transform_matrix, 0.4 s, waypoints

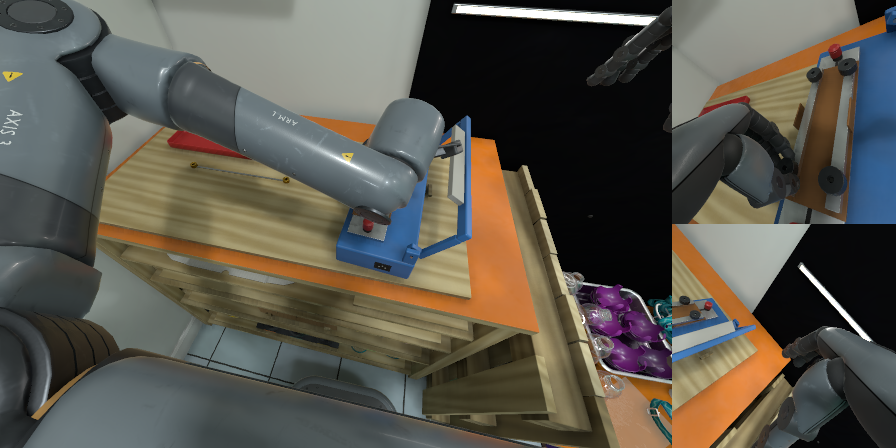R 522 -303 320, 0 -1 -100, 97 26 0, 96, tips 17 -13 122, 29 106 123, 6 107 125, -18 107 121. L 479 31 112, -1 -1 -100, -81 -58 1, 15, tips 17 -30 123, 25 -62 125, 6 -61 124, -13 -42 57. Base. Camera 123 14 481, 59 12 -80, 19 -98 0
right matrix: -0.258 0.966 -0.002 0.522 0.966 0.258 -0.005 -0.303 -0.004 -0.003 -1.000 0.320; gripper: 0.096; thumb: 0.017 -0.013 0.122; index: 0.029 0.106 0.123; middle: 0.006 0.107 0.125; ring: -0.018 0.107 0.121
left matrix: 0.582 -0.813 -0.005 0.479 -0.813 -0.582 -0.013 0.031 0.008 0.012 -1.000 0.112; gripper: 0.015; thumb: 0.017 -0.030 0.123; index: 0.025 -0.062 0.125; middle: 0.006 -0.061 0.124; ring: -0.013 -0.042 0.057
base: 0.000 0.000 0.000

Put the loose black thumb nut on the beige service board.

right matrix: -0.258 0.966 -0.002 0.522 0.966 0.258 -0.004 -0.303 -0.003 -0.003 -1.000 0.320; index: 0.029 0.106 0.124
left matrix: 0.893 -0.449 -0.003 0.479 -0.449 -0.893 0.001 0.031 -0.003 0.000 -1.000 0.115; gripper: 0.000; thumb: 0.019 -0.049 0.117; index: 0.024 -0.051 0.121; middle: 0.006 -0.054 0.120
base: 0.000 0.000 -0.001
